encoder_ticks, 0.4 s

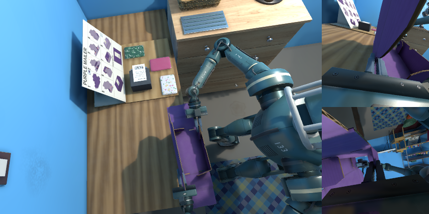R joints 47 68 -69 117 -41 43 -83, 355 -109 829, -3 94 -35, -100 -2 1, 7. L joints 71 47 -96 82 -2 52 -112, 496 84 835, 1 -99 -12, -100 -1 -1, 7. Torso joints 275. Base. Camera 546 102 1822, -1 -35 -94, -99 15 -5
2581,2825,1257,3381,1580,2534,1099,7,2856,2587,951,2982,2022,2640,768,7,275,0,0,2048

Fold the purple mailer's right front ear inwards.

2573,2835,1248,3421,1560,2486,1120,4,2856,2587,949,2985,2019,2636,768,6,275,0,0,2048
